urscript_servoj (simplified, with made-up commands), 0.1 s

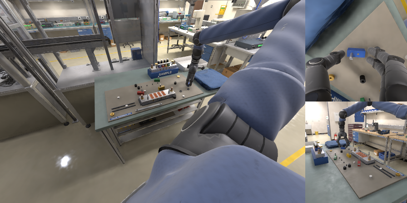R joints 20 115 -45 98 -63 19 -20, 400 -902 50, -1 0 -100, -32 95 0, 64, tips 0 -44 177, 15 42 178, -15 42 178. Torso joints 597. Base. Head -48 44. Camera 107 -71 586, 48 -53 -70, -74 -67 0
servoj([0.3425, 1.9993, -0.7937, 1.7090, -1.1069, 0.3331, -0.3459])
rq_move(148)
set_thumb([0.000, -0.044, 0.177])
set_index([0.015, 0.042, 0.178])
set_middle([-0.015, 0.042, 0.178])
set_torso([0.597])
set_base([0.000, 0.000, 0.0000])
set_head([-0.8392, 0.7665])

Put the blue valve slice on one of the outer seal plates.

servoj([0.3444, 1.9944, -0.8030, 1.7115, -1.0973, 0.3241, -0.3428])
set_thumb([0.000, -0.044, 0.176])
set_index([0.015, 0.043, 0.178])
set_base([0.000, 0.000, 0.0005])
set_head([-0.8380, 0.7665])
